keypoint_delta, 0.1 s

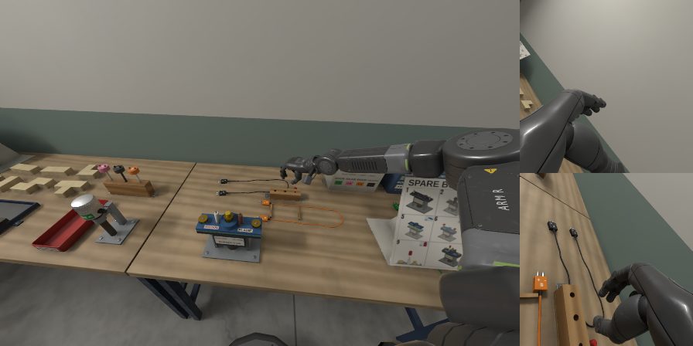R 127 488 564, -10 96 24, -73 -24 64, 28, tips 15 25 124, 24 68 125, 7 68 125, -10 41 66, -21 39 60. L -264 -18 188, 50 8 86, 84 19 -50, 96, tips 15 12 123, 21 -106 124, 4 -106 125, -13 -107 122, -28 -104 102. Base. Head -15 38. Camera 1429, 0 63 78, 100 -1 0

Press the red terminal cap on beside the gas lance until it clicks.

R510510521511501481501506486t500500500r500500500l500500500 L500499500500501499500501499 B500500500
